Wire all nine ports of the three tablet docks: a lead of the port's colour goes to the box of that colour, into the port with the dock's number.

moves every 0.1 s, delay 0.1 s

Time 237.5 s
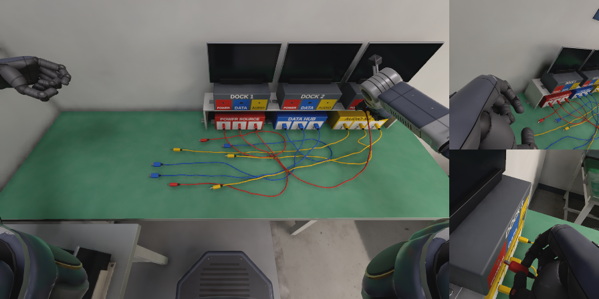C554 R630615377500589545600501499002t521534606i519556608m506545562r490543556l478542551e619564277 L405566341581556484481500402012t518472607i517434608m506457574r490460566l479461559e383584266 E500554

R500500500500497500500
R500500500500496500500t499512493
R501501500500496501500
R501500499500497501500
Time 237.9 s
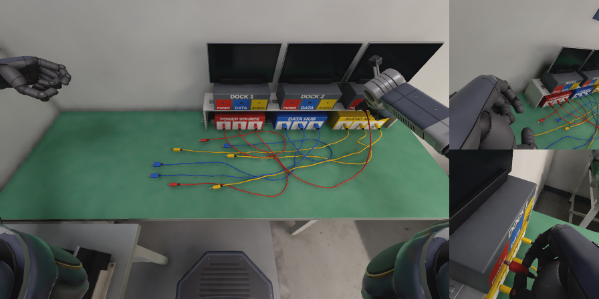C554 R630615377497589545600501504002t521534606i519556608m506545562r490543556l478542551e619564276 L405566341581556484481500402012t518472607i517434608m506457574r490460566l479461559e383584266 E500554

R501500499500497500500
R501500500500497500500
R501500501500497500500
R500499503500498500500
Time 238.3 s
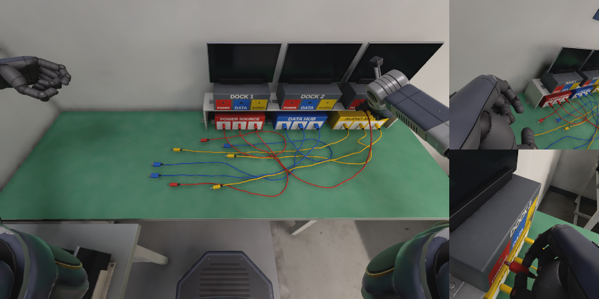C554 R630616377495590544600501508002t520534606i519557608m506545562r490543556l478542551e620564275 L405566341581556484481500402012t518472607i517434608m506457574r490460566l479461559e383584267 E500554

R500499504
R500499504500499500500
hold
R500499501
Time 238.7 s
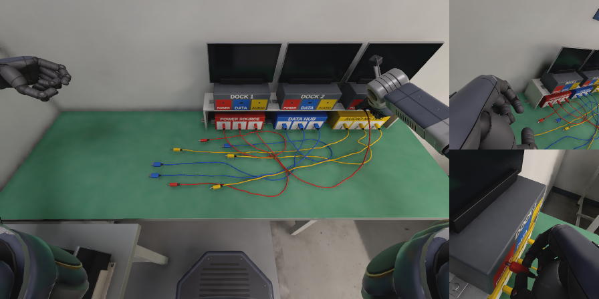C554 R630616379494590544599501511002t520534606i519557608m506545562r490543556l478542551e619564276 L405566341581556484481500402012t518472607i517434608m506457574r490460566l479461559e383584267 E500554

hold
hold
R499498500
hold
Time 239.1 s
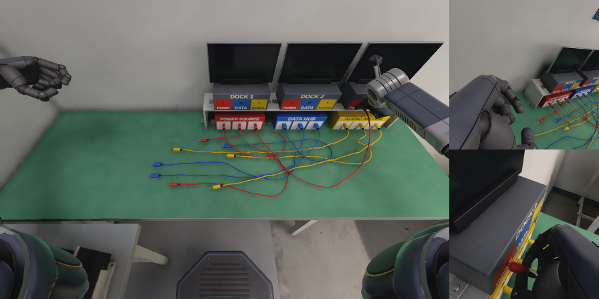C554 R630616379494590544599501511002t519534606i519557608m506545562r490543556l478542551e619564276 L405566341581556484481500402012t518472607i517434608m506457574r490460566l479461559e383584267 E500554

R500498501
hold
hold
hold
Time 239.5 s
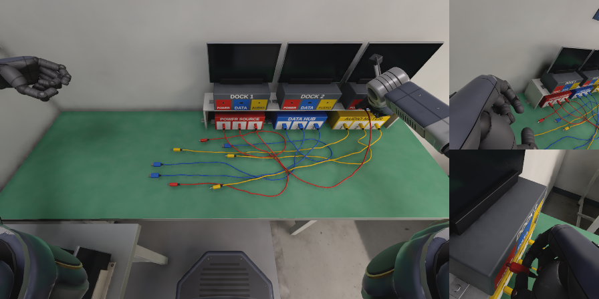C554 R630615380494590544599501511002t519534606i519557608m506545562r490543556l478542551e619564276 L405566341581556484481500402012t518472607i517434608m506457574r490460566l479461559e383584267 E500554

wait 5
Rt501518489i504484489m500500501
Rt501522486i504480486
R499499501500502501500t502523486i505479486
R498499502500504502500t502523485i505479485
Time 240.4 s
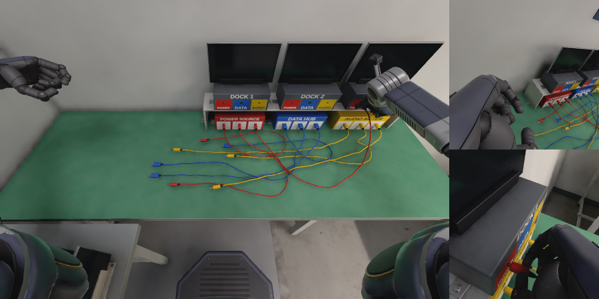C554 R630615380494590544599501511002t519534606i518557608m506545563r490543556l478542551e619564276 L405566341581556484481500402012t518472607i517434608m506457574r490460566l479461559e383584267 E500554

R498499504500505502500
R498499505500504502500
R498499506500503502500
R498499507
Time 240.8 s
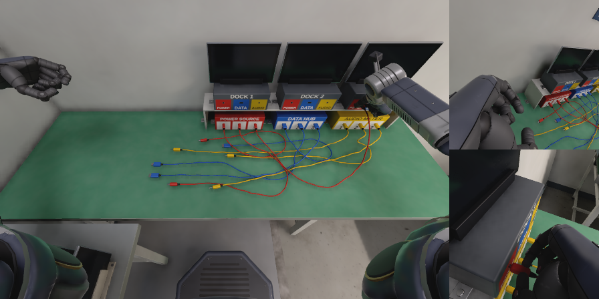C554 R630615381494590544600505504002t517535607i518557608m506545563r490543556l478542551e617564279 L405566341581556484481500402012t518472607i517434608m506457574r490460566l479461559e383584267 E500554

R499499507
R498499507500500500500
hold
hold
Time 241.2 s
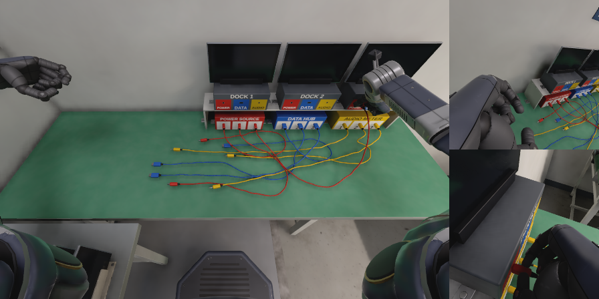C554 R630615383494590543600505502001t517535606i518557609m506545563r490543556l478542551e616564282 L405566341581556484481500402012t518472607i517434608m506457574r490460566l479461559e383584268 E500554

hold
R499500504501497499500t502512494i502488493
R500500502501495498500t501500500i500499500e502498498
R500500501500495498500t500498500i500501500
R500500499500495498500t501497500i500503500
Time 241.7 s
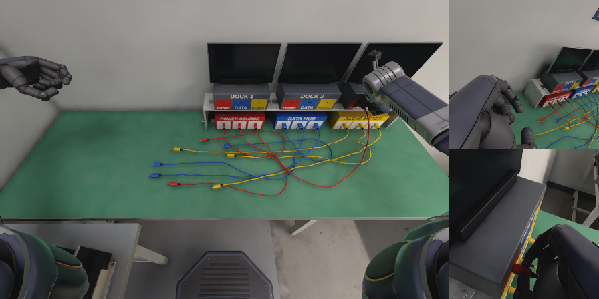C554 R630615383494590544600504505002t516535606i518557609m506545563r490543556l478542551e617564281 L405566342581556484481500402012t518472607i517434608m506457574r490460566l479461559e383584268 E500554

R500500497t500496501i499503500
R501499494500500499500t500498500i500502500
R500500490500503498500t500501500i500502500m500499502r500499502l500499501
R500501488500505498500i500501499m500499505r500500504l500498504
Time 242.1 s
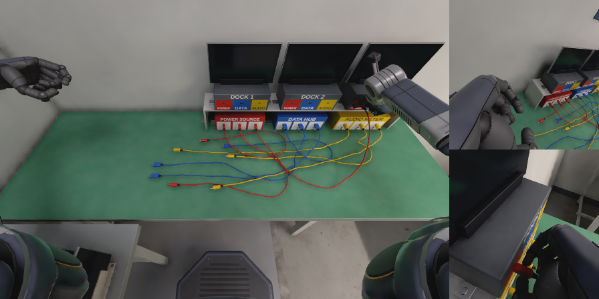C554 R630615381494590544600502509007t516531607i518561609m506545563r490543556l478542551e618564278 L405567341581556484481500402012t518472607i517434608m506457574r490460566l479461559e383584266 E500554

R500502489500506499500t501501500m500500506r500499504l501497504
R500502491500506500500m500500506r500498506l501499505
R500501494m500500505
Rm500499504r500499505l500500503
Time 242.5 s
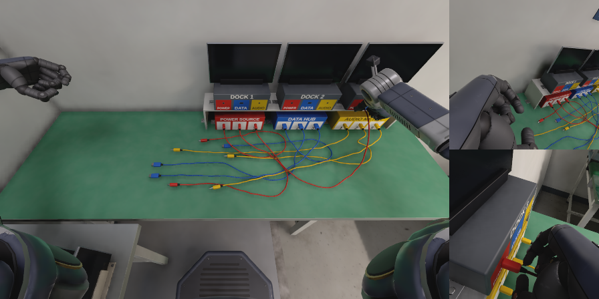C554 R630616377500590544600500501006t517532606i518562608m506544569r490541561l479539555e618565277 L405567341581556484481500402012t518472607i517434608m506457574r490460566l479461559e383584266 E500554

Rm500499503r500500502
Rm500500502r500500502l500500502
Rt500504500i501495500
Rt500505500
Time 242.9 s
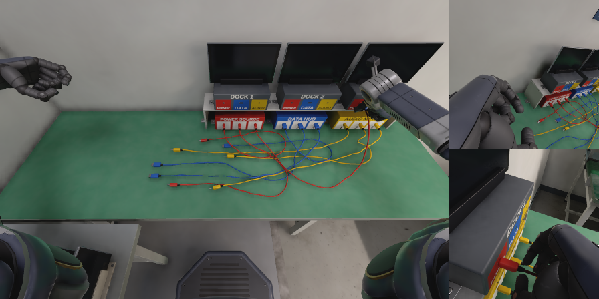C554 R630616377500590544600500500005t517532606i518562608m506543574r490540566l478539559e619565277 L405567341581556484481500402012t518472607i517434608m506457574r490460566l479461559e383584266 E500554

Ri501494500
Ri500494500
Rt500496500i500495500
Rt500500499i500497498
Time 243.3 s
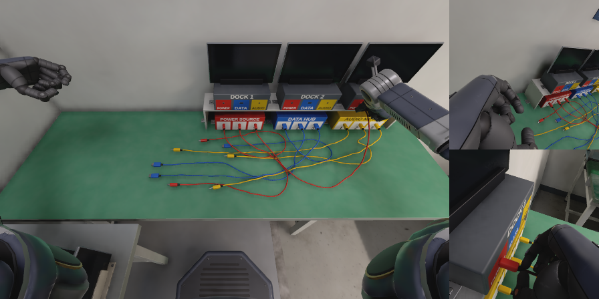C554 R630616377500590544600500500000t517536607i519555609m506544574r490540566l478540559e619565277 L405567341581556484481500402012t518472607i517434608m506457574r490460566l479461559e383584266 E500554

Rt501508495i502491494m500500497r500500498l501500498
Rt502515492i503487491r500500497
Rt502515492i503487491m500500497l501500497
Ri503487491m500500497r500500497
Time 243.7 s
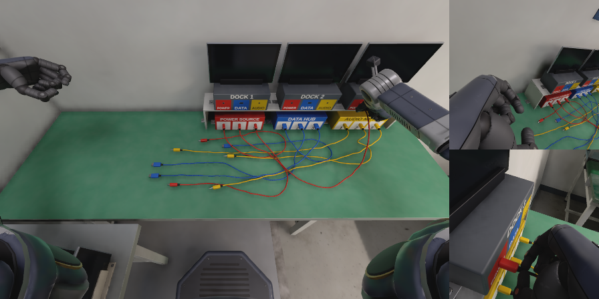C554 R630616377500590544600500500000t517537605i519552607m507544571r490540564l479540557e619565277 L405567341581556484481500402012t518472607i517434608m506457574r490460566l479461559e383584266 E500554

Rt502514492m500500497r500500497l500500498
R500499499500501500500m500500497r500500497l500500498
R500499500t502514492m500500497r500500497l500500498
R499499501500502501500m500500497r500500497l500501498
R498499503500503502500e496497507
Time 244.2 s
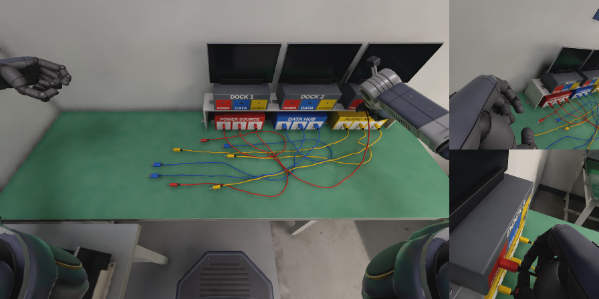C554 R630616377500590544600500499000t517537605i519552607m507544568r491540560l479540554e618565277 L405567341581556484481500402012t518472607i517434608m506457574r490460566l479461559e383584267 E500554

R498500504500503502500m500500497r500501498l500501498
R498500505501502501500
R497500506501502501500
R497499506500502501500m500501499r499501499l500501499
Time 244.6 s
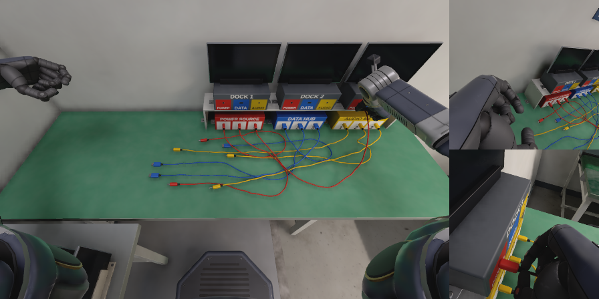C554 R630616378500590544600502495000t517538605i519552607m507544564r491541558l479541552e617564280 L405566341581556484481500402012t518472607i517434608m506457574r490460566l479461559e383584267 E500554

R497499507500502501500
R497500507500501501500
R497500507501500501500i503486491r500502499
hold
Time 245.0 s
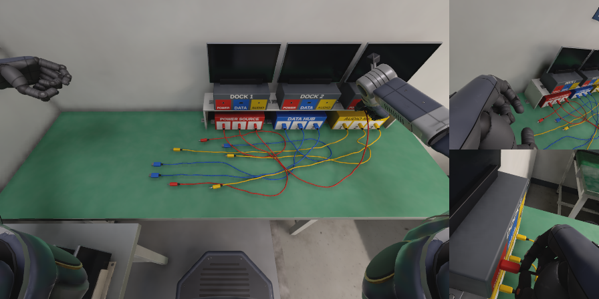C554 R630616379501590543600503491000t516538605i519552607m507545563r490541557l478542551e616564282 L405566342581556484481500402012t518472607i517434608m506457574r490460566l479461559e383584268 E500554

hold
R497500501t504512494i503488493
R497499496t503505497i501497497m500499505r500498503l500500502
R497497491t502497501i499507500m500499509r500499505l501497505
